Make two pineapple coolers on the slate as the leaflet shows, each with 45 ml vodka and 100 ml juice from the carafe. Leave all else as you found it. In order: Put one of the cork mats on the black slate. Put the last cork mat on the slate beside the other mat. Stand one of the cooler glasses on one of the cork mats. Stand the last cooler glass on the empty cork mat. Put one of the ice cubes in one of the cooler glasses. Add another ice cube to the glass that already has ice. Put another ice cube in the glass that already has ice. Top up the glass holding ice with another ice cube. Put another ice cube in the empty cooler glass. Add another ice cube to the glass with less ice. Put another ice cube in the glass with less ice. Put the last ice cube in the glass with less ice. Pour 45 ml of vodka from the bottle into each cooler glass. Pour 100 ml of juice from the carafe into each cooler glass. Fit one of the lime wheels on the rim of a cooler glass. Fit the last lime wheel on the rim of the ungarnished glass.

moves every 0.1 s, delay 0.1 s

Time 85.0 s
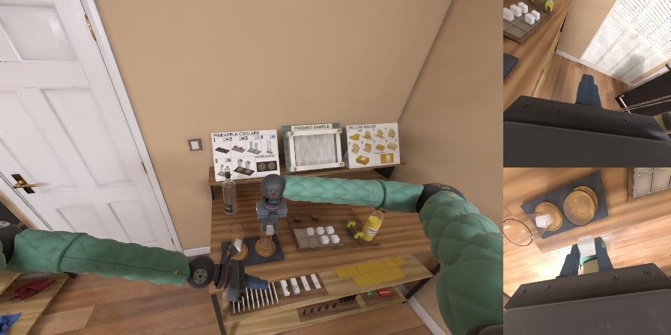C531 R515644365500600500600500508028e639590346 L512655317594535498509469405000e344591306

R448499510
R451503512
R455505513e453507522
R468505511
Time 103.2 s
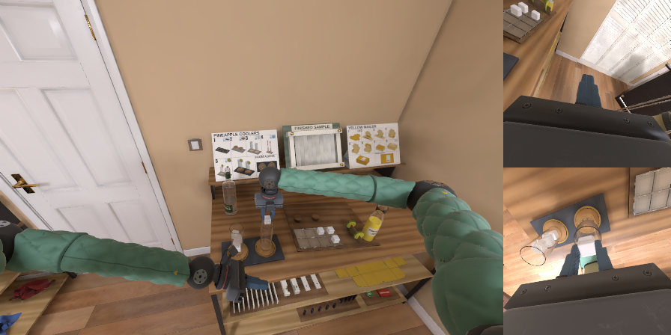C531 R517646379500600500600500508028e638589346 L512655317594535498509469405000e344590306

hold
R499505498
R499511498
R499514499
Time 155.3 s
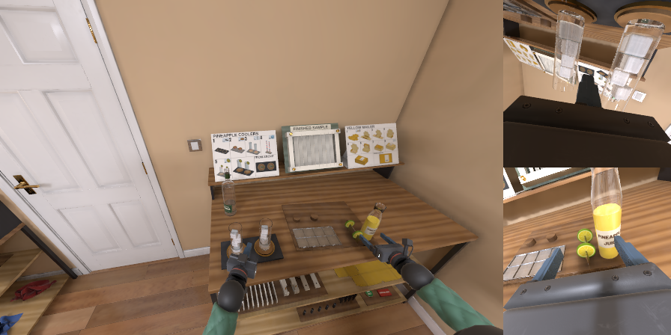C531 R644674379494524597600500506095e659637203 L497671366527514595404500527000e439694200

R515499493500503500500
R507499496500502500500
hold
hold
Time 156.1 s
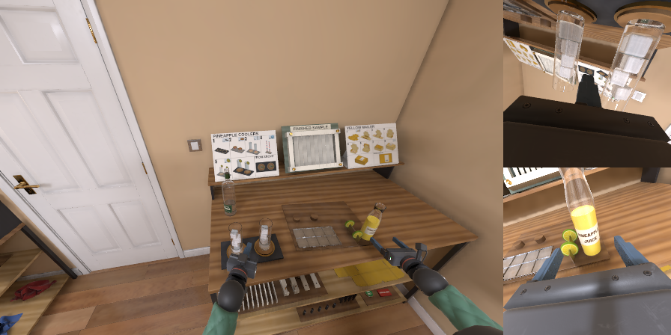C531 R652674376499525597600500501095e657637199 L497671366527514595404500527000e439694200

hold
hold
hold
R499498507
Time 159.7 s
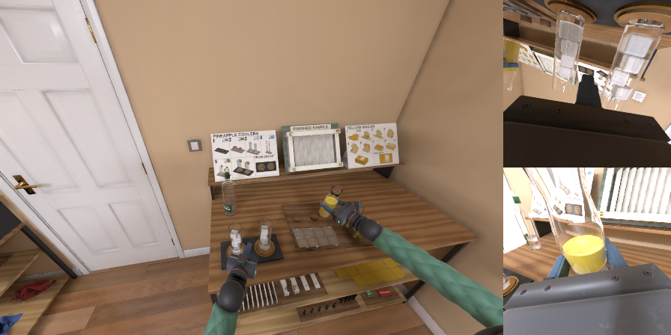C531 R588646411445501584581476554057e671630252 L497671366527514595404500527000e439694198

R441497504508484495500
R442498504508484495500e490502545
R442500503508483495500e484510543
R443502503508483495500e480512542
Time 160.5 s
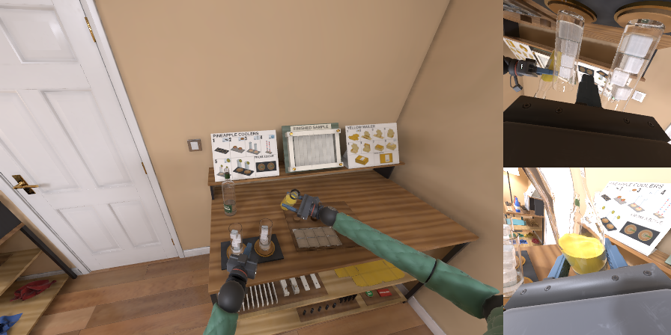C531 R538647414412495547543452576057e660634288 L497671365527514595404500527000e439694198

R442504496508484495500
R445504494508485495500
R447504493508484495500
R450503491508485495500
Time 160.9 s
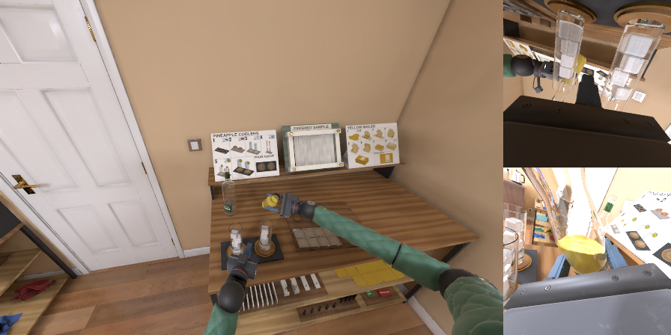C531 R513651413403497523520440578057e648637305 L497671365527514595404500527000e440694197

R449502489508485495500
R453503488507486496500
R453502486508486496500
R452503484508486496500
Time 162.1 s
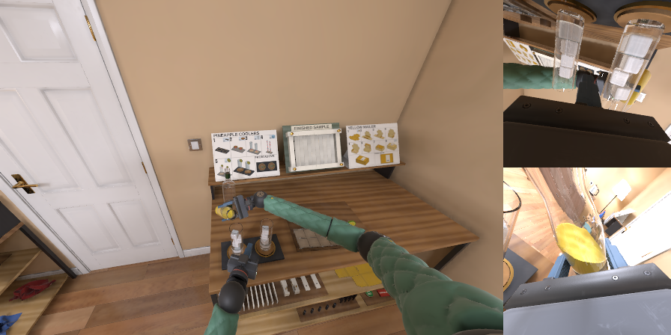C531 R459658398406514468471418550057e610639338 L498671365527514595404500527000e441694197

R500497499511500506500
R498496499510500506500
R498496500508500505500
R498495500507500504500
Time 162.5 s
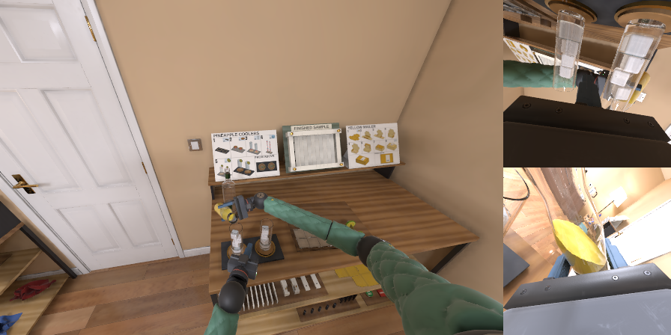C531 R459657398405511469477410538057e609643335 L498671365527514595404499527000e441694197

R499494500506500503500
R499493499505500503500
R500494499504500503500
hold
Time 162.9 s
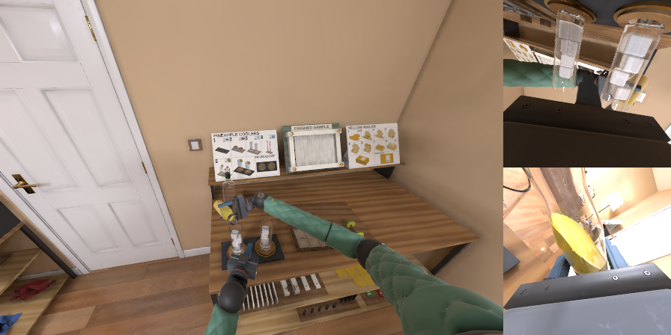C531 R459656398405509470482406530057e608645334 L498671365527514595404500527000e441694197

hold
hold
hold
hold
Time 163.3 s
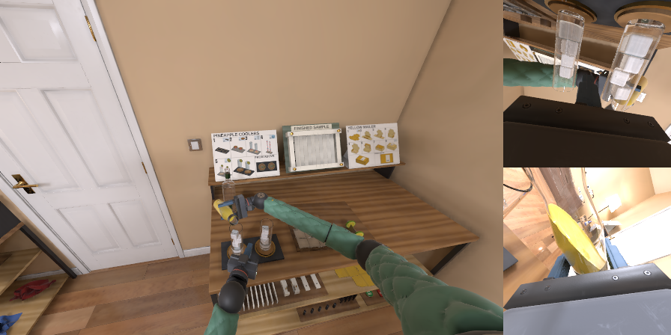C531 R459656399405508470483406529057e608645334 L498671365527514595404500527000e441694197

hold
hold
hold
hold
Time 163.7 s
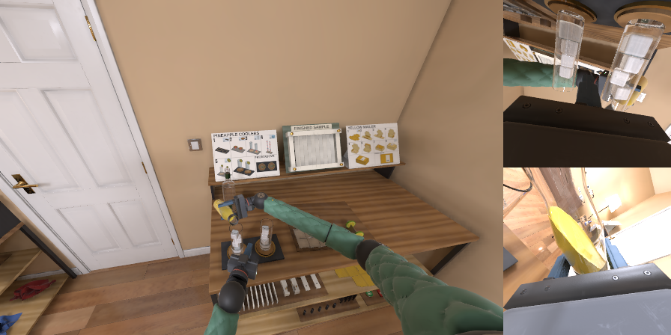C531 R459656399405508470483406529057e608645334 L498671365527514595404500527000e441694197

hold
R499497499501500500500
R499495499503500501500
R499493499505500502500
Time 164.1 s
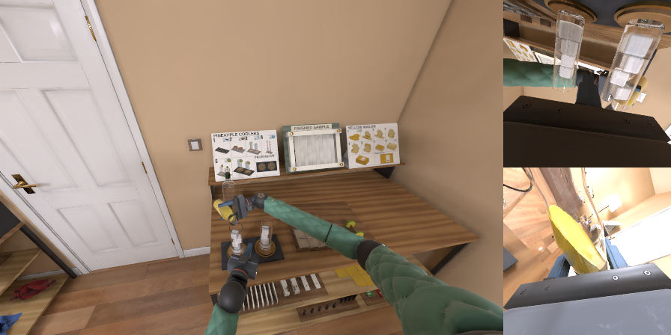C531 R459656399405508470483406529057e608645334 L498671365527514595404500527000e441694197

R498493499505500503500
R499494499504500503500
R499494499504500503500
R499494499504500503500
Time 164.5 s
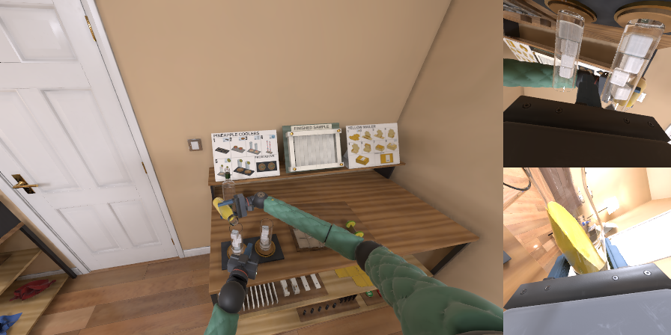C531 R459654399405506471487403523057e608646333 L498671365527514595404500527000e441694197

R499494499504500502500
R499494499504500502500
R499494499504500502500
R499495498503500502500
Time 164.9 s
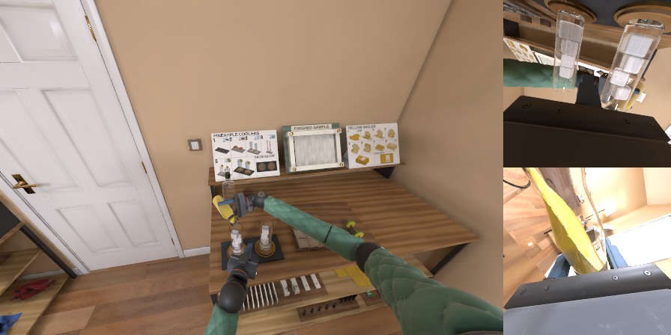C531 R459652399404505471490402517057e607647333 L498671365527514595404500527000e441694197

R499495498503500501500
R499496498503500501500
R500496499
R500496498502500501500
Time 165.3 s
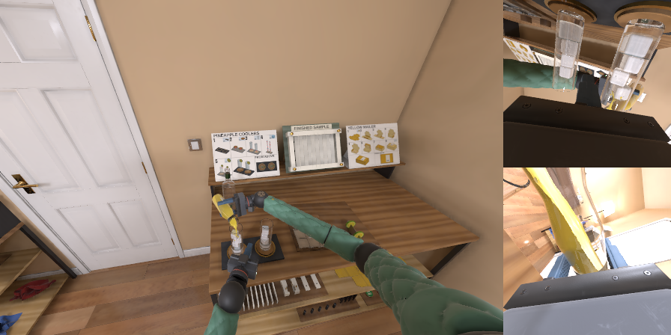C531 R459651399404504471492401513057e607648332 L498671365527514595404500527000e441694197

R499496499502500501500
R499496499502500501500
hold
R499496498501500501500
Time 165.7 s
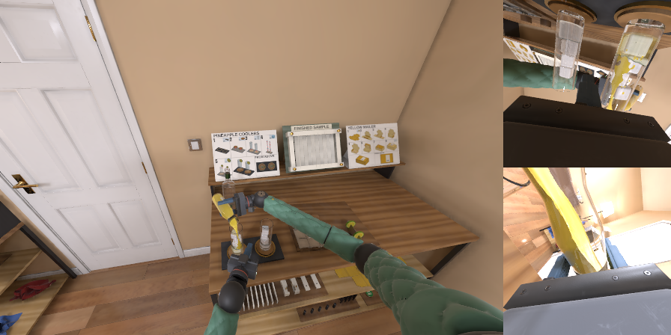C531 R459651399404503471493401511057e607648332 L498671365527514595404500527000e441694197

hold
hold
R500497499
hold
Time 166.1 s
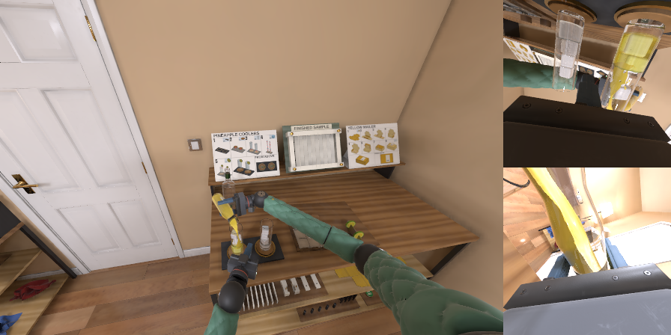C531 R459650399404503471494401510057e607648332 L498671365527514595404500527000e441694197

hold
hold
hold
hold
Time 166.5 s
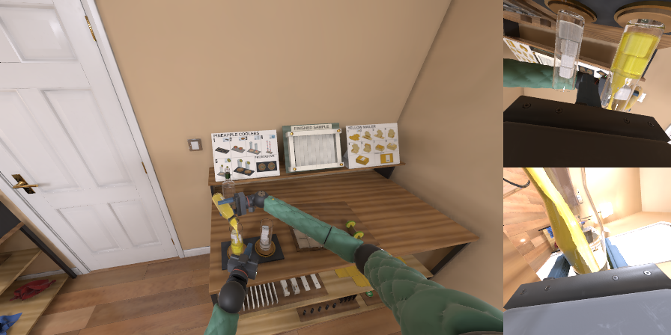C531 R459650399404503471494401510057e607648332 L498671365527514595404500527000e441694197

hold
hold
hold
hold
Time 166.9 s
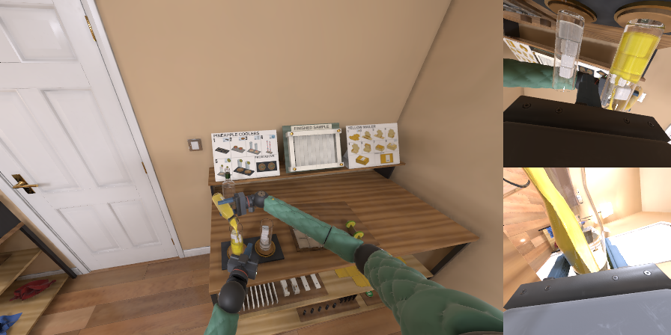C531 R459650399404503471494401510057e607648332 L498671365527514595404500527000e441694197

hold
hold
hold
hold
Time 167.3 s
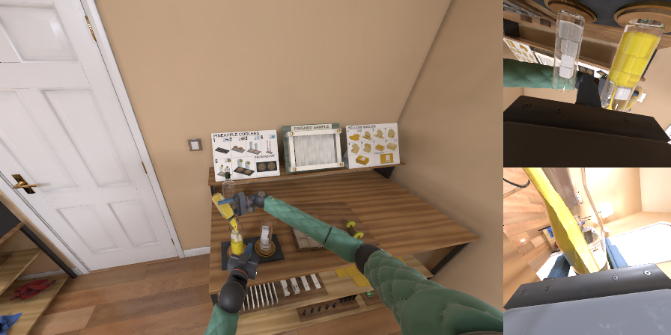C531 R459650399404503471494401510057e607648332 L498671365527514595404500527000e441694197

R499498498
hold
hold
hold
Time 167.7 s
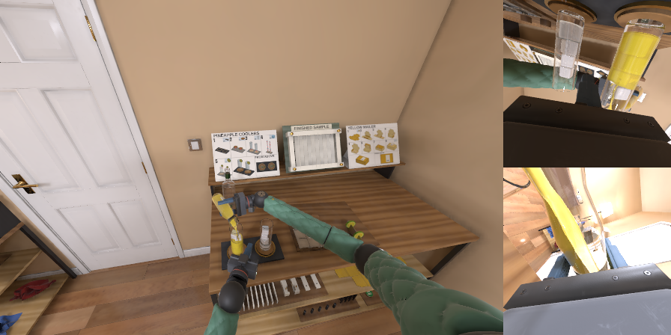C531 R459650399404503471494401510057e607648332 L498671365527514595404500527000e441694197

hold
hold
hold
hold
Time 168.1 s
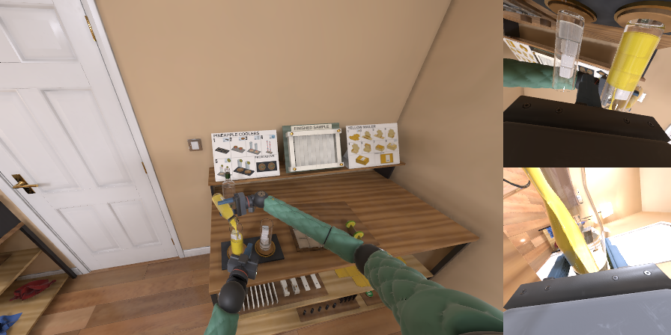C531 R459650399404503471494401510057e607648332 L498671365527514595404500527000e441694197

hold
hold
hold
hold
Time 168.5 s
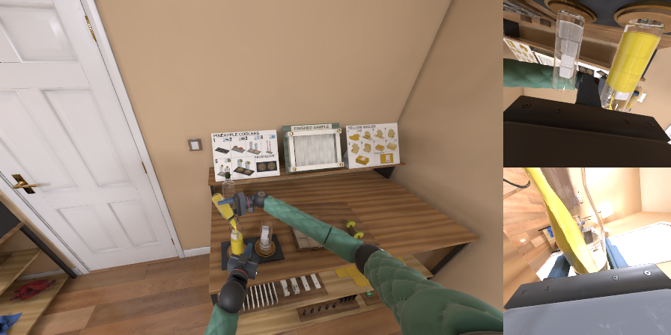C531 R459650399404503471494401510057e607648332 L498671365527514595404500527000e441694197

hold
R500500498498500499500
R500503499496501497500
R499504499494501496500
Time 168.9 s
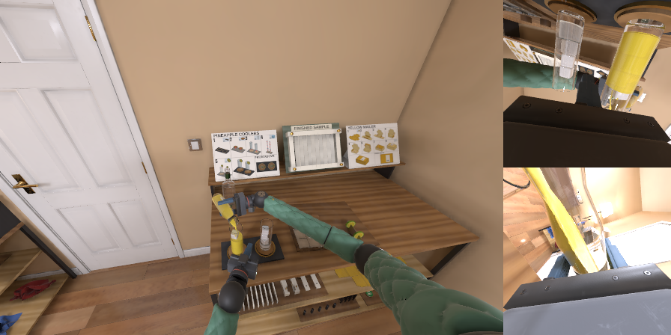C531 R459651399404503471494401511057e607648332 L498671365527514595404500527000e441694197

R499505498493500496500
R499504498495500497500
R499501499497500498500
R499500498497500498500
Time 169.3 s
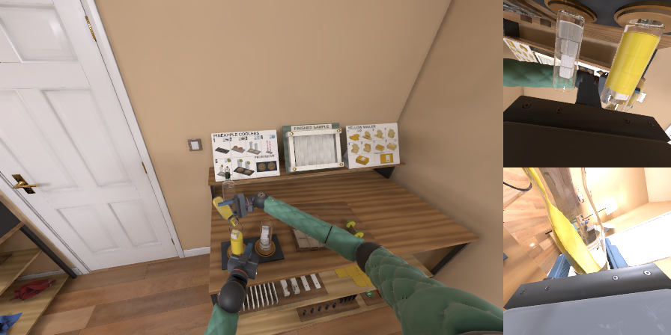C531 R459653399404506472488403521057e608647333 L498671365527514595404500527000e441694197

R501500499497500498500
R508500501496502498500
R518500504495506497500
R532499508496510498500
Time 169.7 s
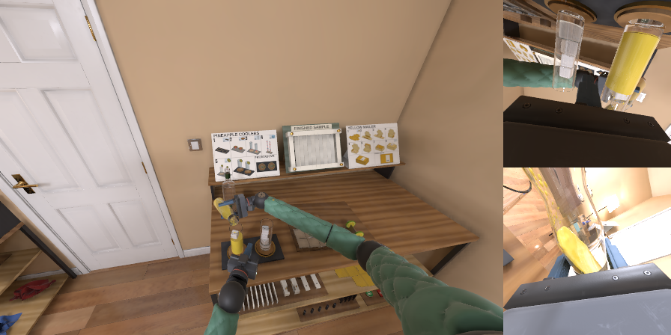C531 R460655399404507472485405526057e610645333 L498671365527514595404500527000e441694197

R543496511499514500500
R550497512500515500500
R548497512500514500500e533498474
R541498511500512500500
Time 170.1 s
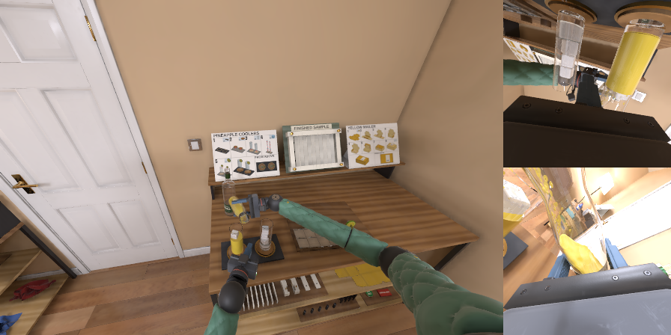C531 R478655404401508491489406533057e626642324 L498671365527514595404499528000e440694197

R535499510501511500500
R531498509501510501500
R530499508500509501500
R530500507500509500500
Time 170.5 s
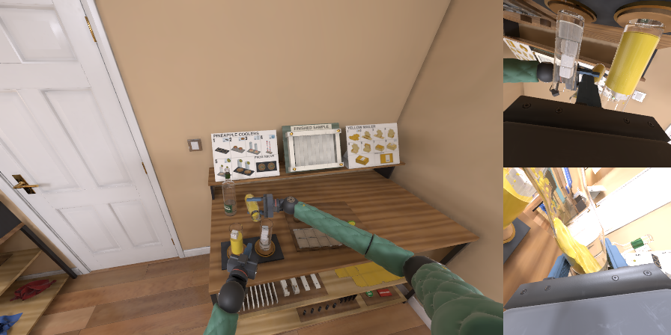C531 R495655409401508508495406534057e637641315 L497671365527514595404500527000e440694197

R529499506501509500500
R521496504503507500500
R511495502504504500500
R503494501505501500500
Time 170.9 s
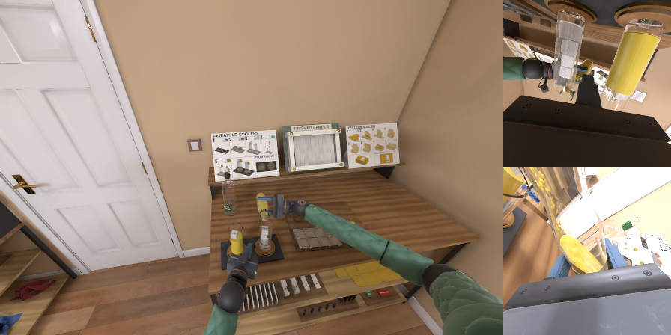C531 R507655413403508521499406533057e644639308 L497671365527514595404499527000e440694197

R500496500506500500500
R500496500506500500500
R500495499504500500500
hold
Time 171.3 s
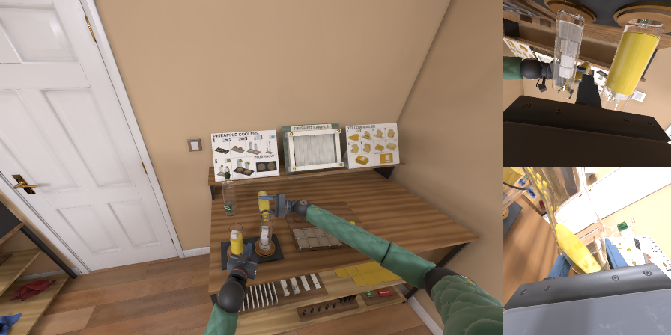C531 R508654413403506523500403526057e644641306 L497671365527514595404500527000e440694197

R499497498
hold
hold
hold
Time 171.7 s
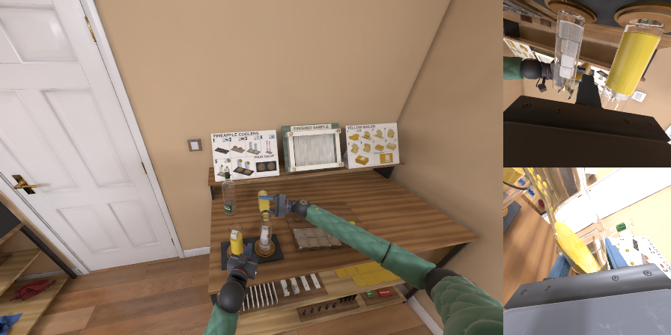C531 R508654413403506523500403525057e644641306 L497671365527514595404500527000e440694197

hold
R499495499503500500500
R499493499506500500500
R499493499506500500500
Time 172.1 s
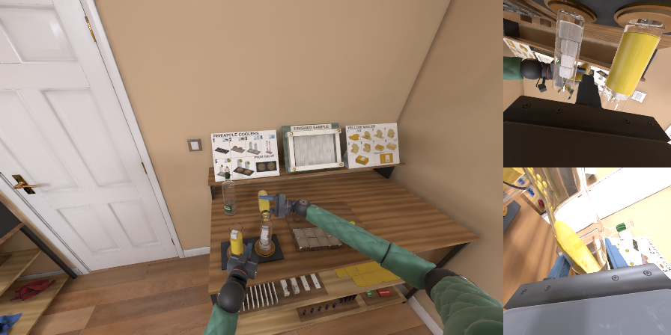C531 R508653413403506523500403523057e644641306 L497671365527514595404500527000e440694197

R500493499505500500500
R500494498505500500500
R499494498505500500500
R499493498505500500500
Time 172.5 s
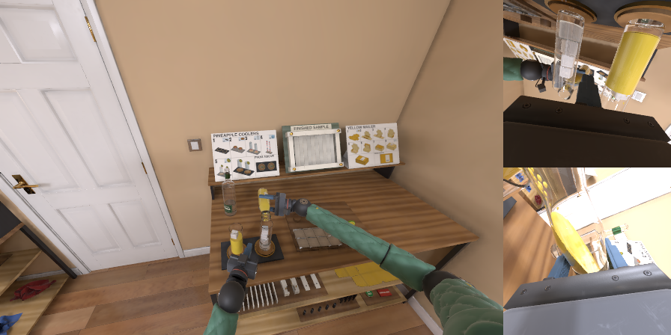C531 R508652413403504523500401515057e643643305 L497671365527514595404500527000e440694197

R499493499504500500500
R499494499504500500500
R499494498504500500500
R499494498503500500500
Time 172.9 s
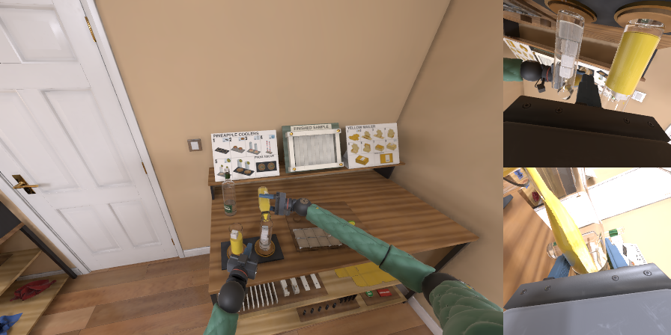C531 R508650413403503523500400509057e643644304 L497671365527514595404500527000e440694197

R499494498503500501500
R499495499503500500500
R499496499502500500500
R499495498502500500500
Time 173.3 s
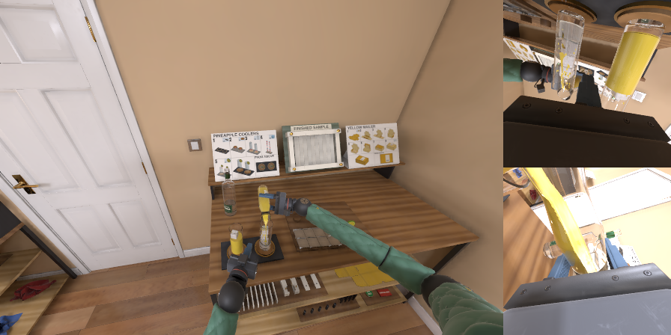C531 R508648413403501523500400505057e642645303 L497671365527514595404500527000e440694197

R499496498502500500500
hold
R500497498501500500500
hold
